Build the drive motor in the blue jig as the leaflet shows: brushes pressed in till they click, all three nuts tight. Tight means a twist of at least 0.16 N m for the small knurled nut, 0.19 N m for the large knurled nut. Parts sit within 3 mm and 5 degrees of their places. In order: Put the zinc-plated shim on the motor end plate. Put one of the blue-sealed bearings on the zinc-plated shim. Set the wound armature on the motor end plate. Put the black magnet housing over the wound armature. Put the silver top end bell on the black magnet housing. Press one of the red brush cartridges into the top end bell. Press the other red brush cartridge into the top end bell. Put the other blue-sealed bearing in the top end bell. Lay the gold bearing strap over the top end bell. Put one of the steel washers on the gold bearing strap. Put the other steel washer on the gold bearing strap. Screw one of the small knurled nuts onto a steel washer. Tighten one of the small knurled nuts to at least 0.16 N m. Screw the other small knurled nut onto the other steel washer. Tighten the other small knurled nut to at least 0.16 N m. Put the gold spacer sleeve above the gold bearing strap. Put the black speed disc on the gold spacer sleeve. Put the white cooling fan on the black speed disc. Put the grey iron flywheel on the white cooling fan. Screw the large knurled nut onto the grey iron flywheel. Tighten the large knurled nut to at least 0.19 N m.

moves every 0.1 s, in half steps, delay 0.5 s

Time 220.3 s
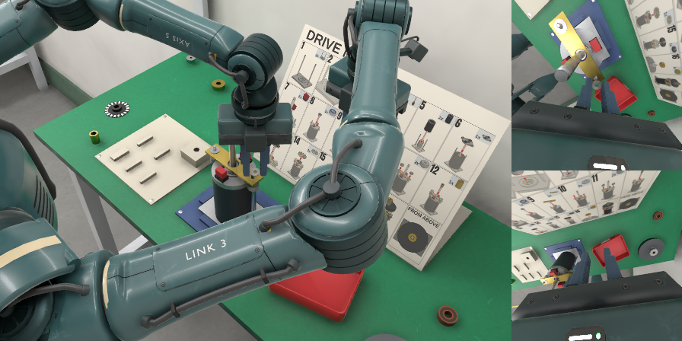C548 R541640396500600500571500429026e521598324 L501659396499600500600501501017e432594426

L497504506498500500500
L495506509
L496508504
L498510502
L500510500
L500510500
L500510500
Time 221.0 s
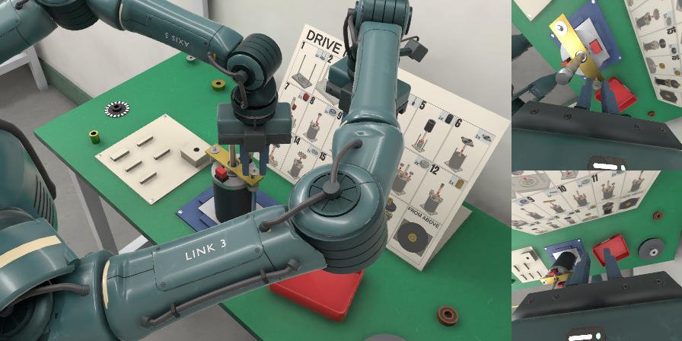C548 R541641396500600500571500429026e521598324 L500660397499600499600501501017e432594427

L500510500
L500508500
hold
hold
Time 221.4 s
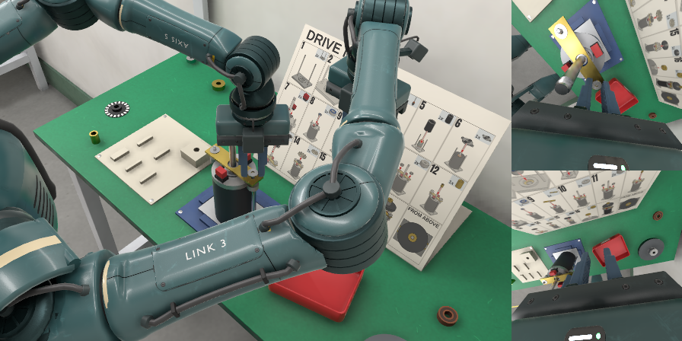C548 R541641396500600500571500429026e521598324 L500661398499600499600501501017e432595427

hold
L500500500500500500510
L500500500500500500508
hold
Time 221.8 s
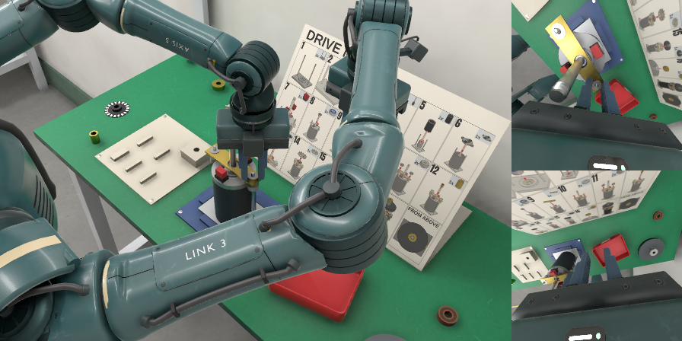C548 R541641396500600500571500429026e521598324 L500663398499600499600501501017e432596427

hold
L500496500
L500490500
L500482500
L500474500
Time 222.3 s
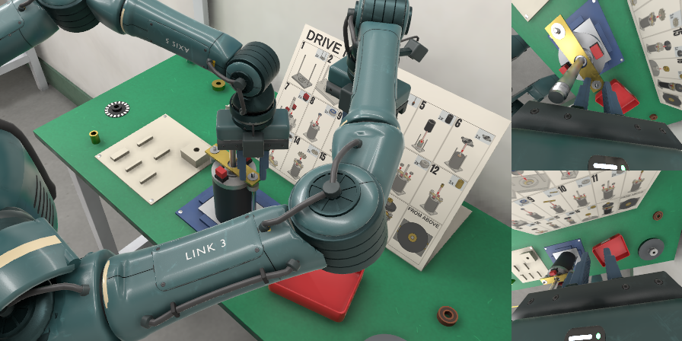C548 R541641396500600500571500429026e521598324 L500663398499600499600501501025e432596427

L500474500
L500480500
L500488502
hold
hold
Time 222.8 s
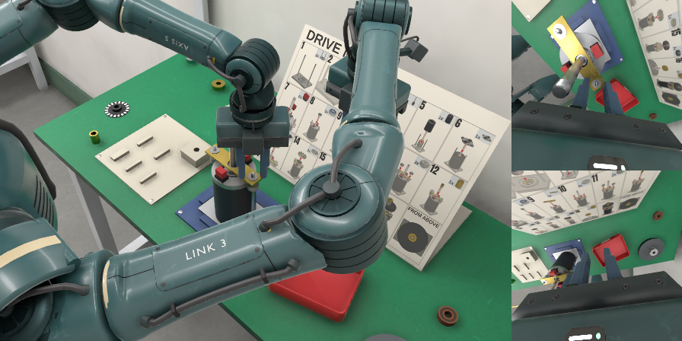C548 R541641396500600500571500429026e521598324 L500661398499600499600501501025e431594427

hold
B501502496
B503508485
L500500500 B507516469
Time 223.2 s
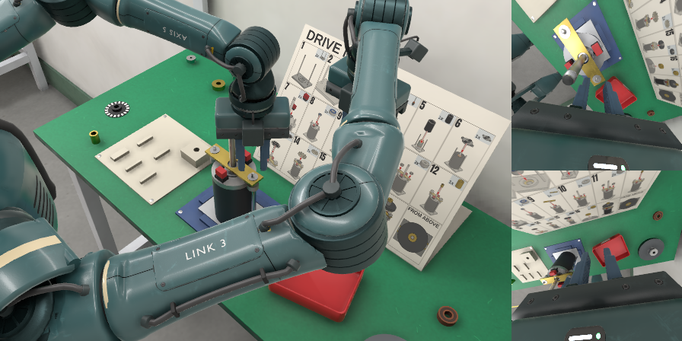C548 R541641396500600500571500429026e521598324 L500657398499600499600501501025e431593427

B511523453
B514528442
B515531437
B515531436
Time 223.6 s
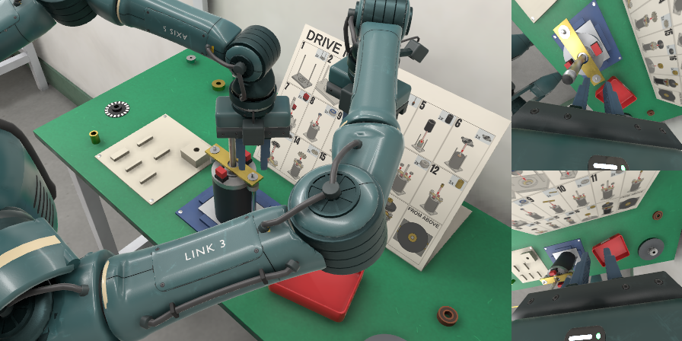C548 R541641394500600500570500428026e520598324 L500657397499600499600501500025e432593428

B514528441
B511523452
B508516467
B504509483
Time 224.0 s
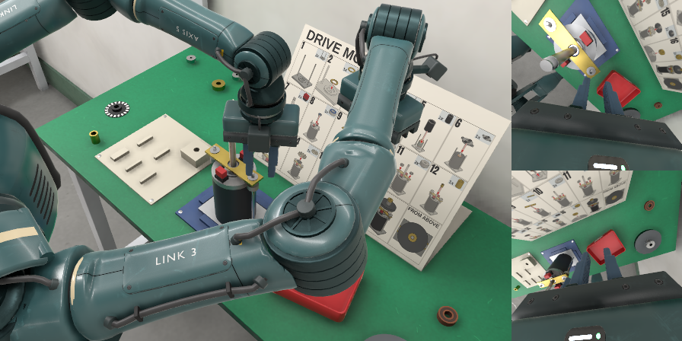C548 R544641383500600500558500418026e512598317 L504657392499600499599501484025e441593433

hold
hold
hold
hold
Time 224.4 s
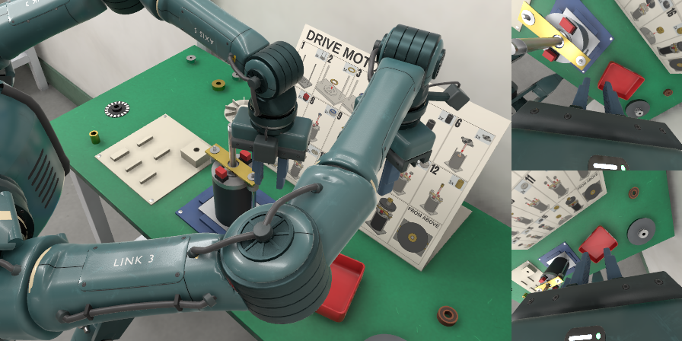C548 R546641373500600500545500411026e504598311 L507657387499600500595501470025e451593436

hold
L500496524500498500500
L501494552500494500517
L501490588500490500500
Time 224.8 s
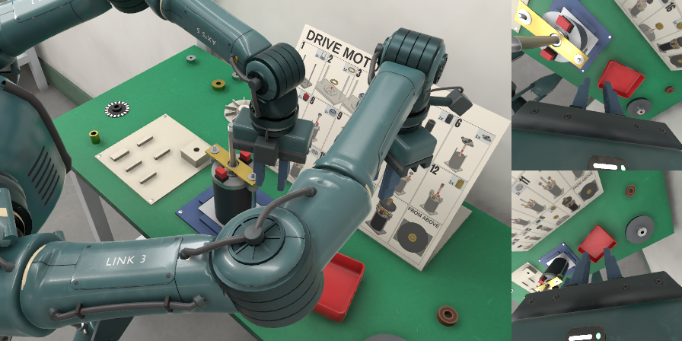C548 R546641372500600500545500411026e504598311 L507657387499600500595501470025e451593437

L501488610500488500500
L502484622500486500500
L502484622500486500500
L502484622500486500500
L502486622500486500500
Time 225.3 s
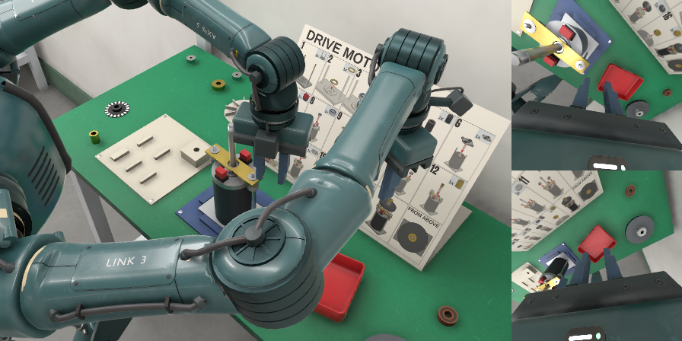C548 R546641372500600500545500411026e504598311 L508656394499600500596501472034e449592444

L503486624500486500500
L502486622500488500500
L500486621502488500500
L498490619502486500500
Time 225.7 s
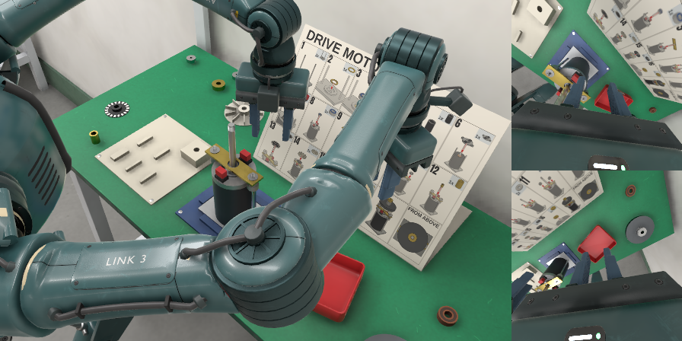C548 R546641372500600500545500411026e504598311 L508653420499600499598500482042e442591459

L490500618500486500500
L481510614500486500500
L471520608500488500500
L462530604502488500500
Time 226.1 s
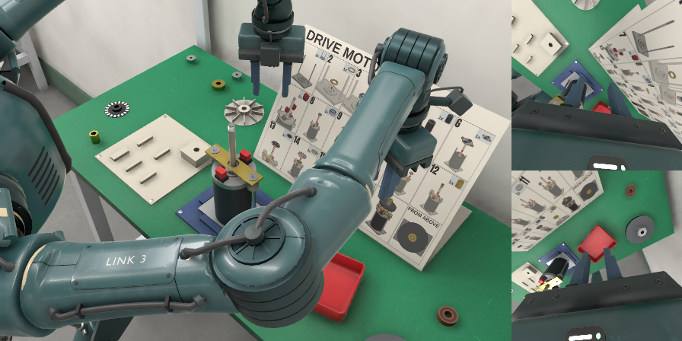C548 R546641372500600500545500411026e504598311 L508650445500600499600500491042e436592469

L452542597502488500500e450514545
L443548594500488500500e444516546
L439552591500488500500e442520544
L439554593500486500500
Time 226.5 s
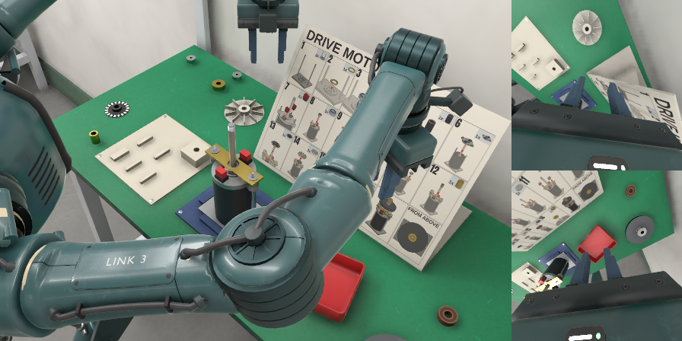C548 R546641372500600500545500411026e504598311 L505651470500600499600500501042e429595477

L439556591500488500500
L439554593500488500500
L439554591500488500500
L439554591502486500500
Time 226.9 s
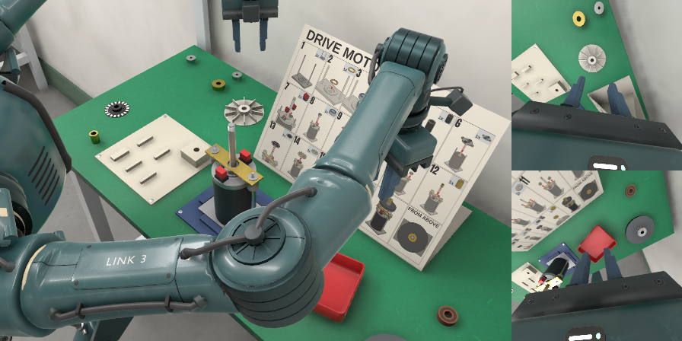C548 R546641372500600500545500411026e504598311 L494660490500600499600500510042e418599487

L439556593502488500500
L439554591500488500500
L441554588500488500500
L448552578500488500500
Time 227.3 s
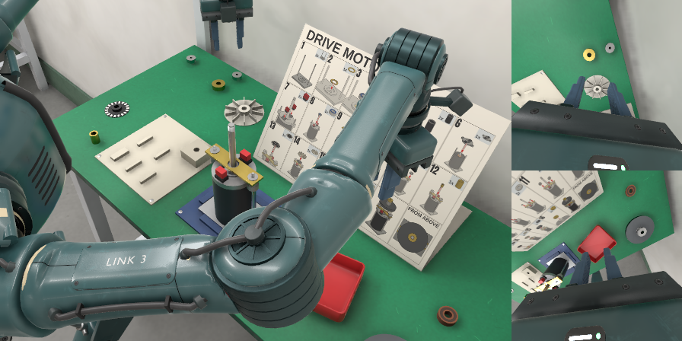C548 R546640372500600500545500411026e504598311 L481671509500600499598500519042e408605494

L467542552
L484530524502498500500
L499516506
hold
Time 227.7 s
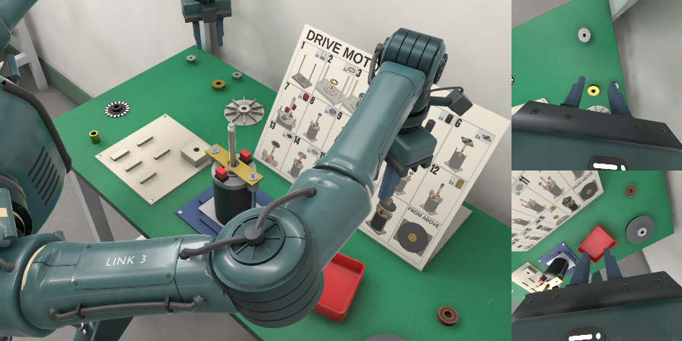C548 R546641372500600500545500411026e504598311 L468683528499600499596501528042e402612497

hold
hold
hold
hold
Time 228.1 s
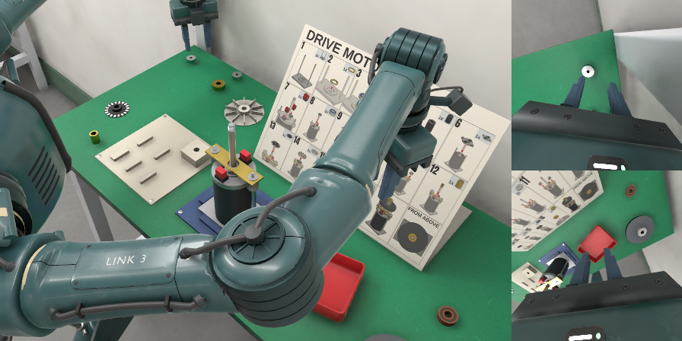C548 R546641372500600500545500411026e504598311 L462691538500600500595500531042e401616497

hold
L482492500500494500500
L468488499500490500500
L470496499500490498500
L484510500
L494510501498498500500
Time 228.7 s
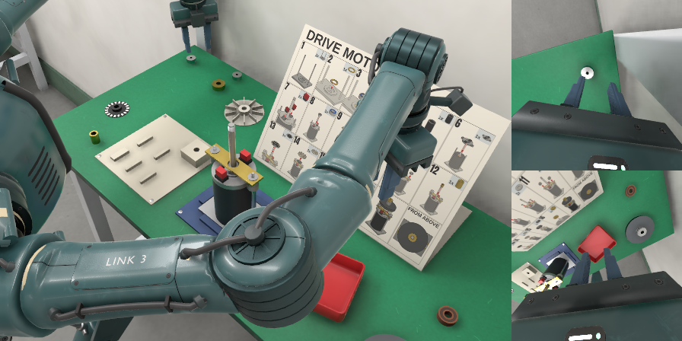C548 R546641372500600500545500411026e504598311 L462691538500600500595500531042e402616497

hold
hold
hold
hold
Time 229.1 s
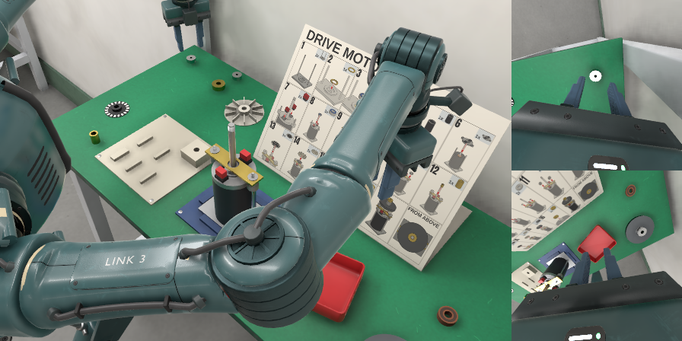C548 R545640372500600500545500411026e504598311 L457690538500600500593500537042e395615499

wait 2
L500512500e506500499
L500524500e506502497
L502534500
L500536500
L500528500
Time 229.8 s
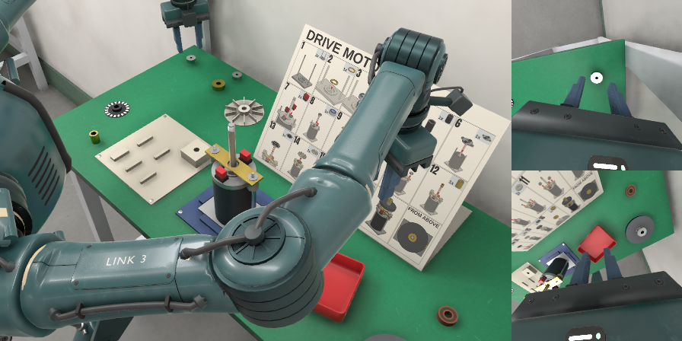C548 R546641372500600500545500411026e504598311 L457691538500600500593500537042e395615499

L500516500
L502506500
hold
hold
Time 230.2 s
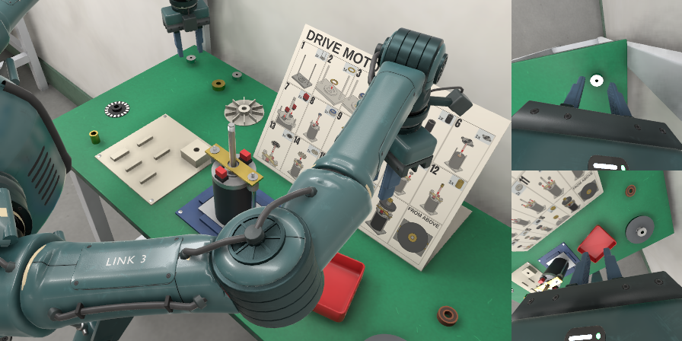C548 R546641372500600500545500411026e504598311 L457696537500600500593500537042e397617498

L500500498502502500460
L500500498500502500460
L498500500500500500464
hold
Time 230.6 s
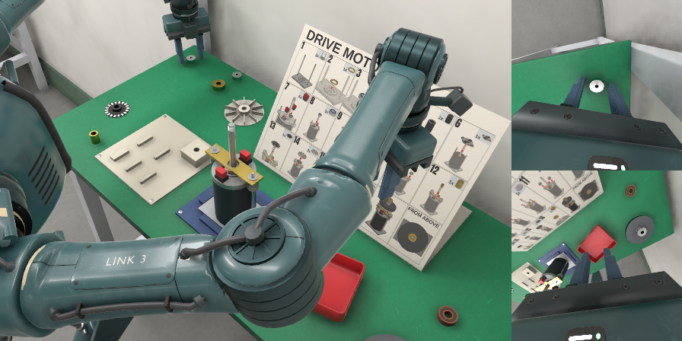C548 R546641372500600500545500411026e504598311 L457699538500600500593500537042e398618498

hold
hold
hold
hold
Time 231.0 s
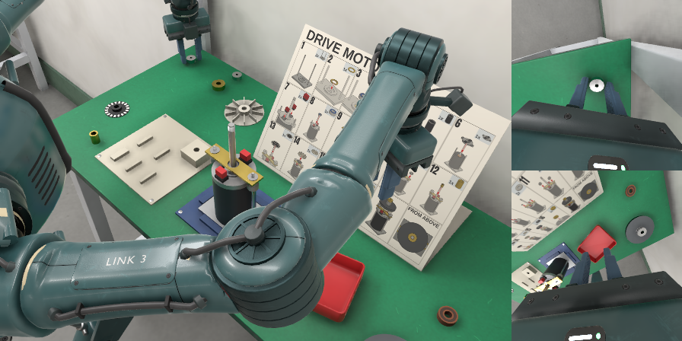C548 R546640372500600500545500411026e504598311 L457699537500600500593500536024e397618498

L500490500
L502478496
L505462471500506500500
L508450445500512500500
L512444422500516500500
L515446410500518502500
L516448402498520502500
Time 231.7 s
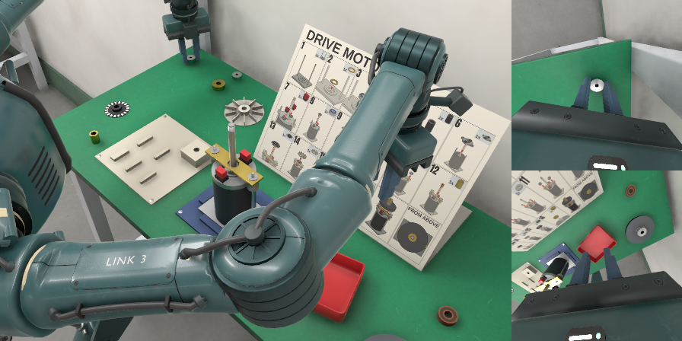C548 R546641372500600500545500411026e504598311 L456698537500600500593500536023e397617498

L516446398498520500500
L516446398498520500500e496472496
L518446400500520500500e505468493
L518446398500520500500e513470493
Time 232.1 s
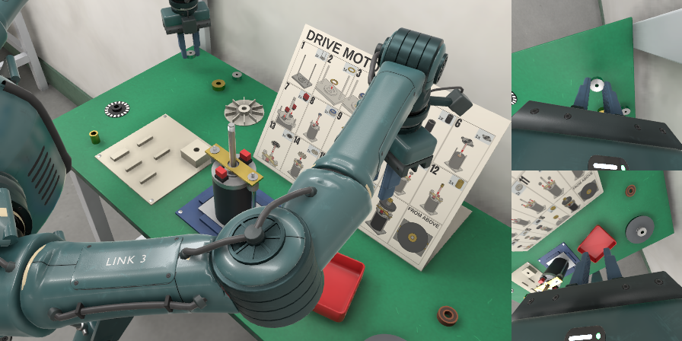C548 R546640372500600500545500411026e504598311 L459688525500600501596499528023e390611499

L518446398498520502500e521468490
L518450398498520502500
L518456396500522500500
L517462394500522500500
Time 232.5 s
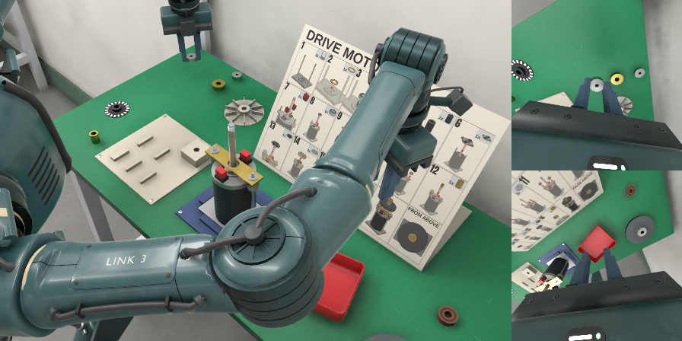C548 R546640372500600500545500411026e504598311 L463677505500600500599500514023e389605498

L517468392498522500500
L519476392498522500500
L519482390500522500500
L519488390500522500500e565472465
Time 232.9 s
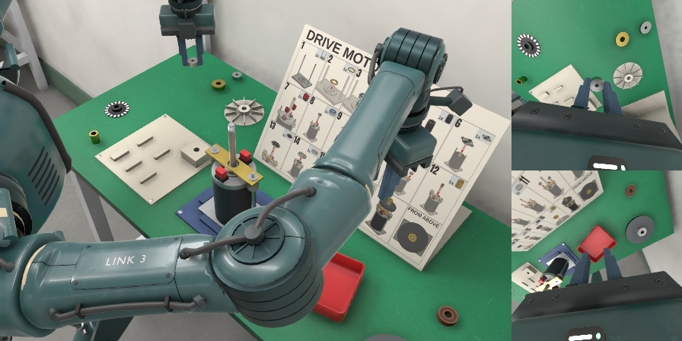C548 R546641372500600500545500411026e504598311 L467666483500600500600500500023e394599496

L521490387500522500500e568472459
L521492387500522500500e570478455
L521492387498522500500e571482449
L519492390498522500500
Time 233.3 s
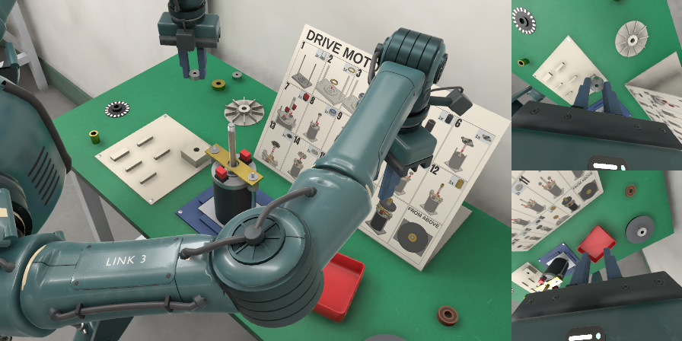C548 R546640372500600500545500411026e504598311 L471659460500600500599500484023e405594492

L521494393500522500500
L522496397500522500500
L519498414500518500500
L515504450498512498500
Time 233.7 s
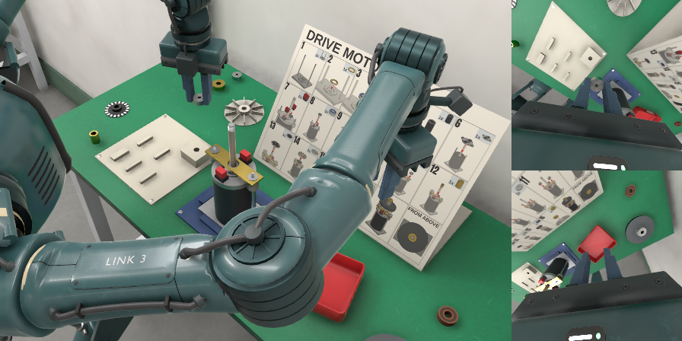C548 R546641372500600500545500411026e504598311 L475657437500600501595500468023e419588482

L511510487
hold
L500504504
hold
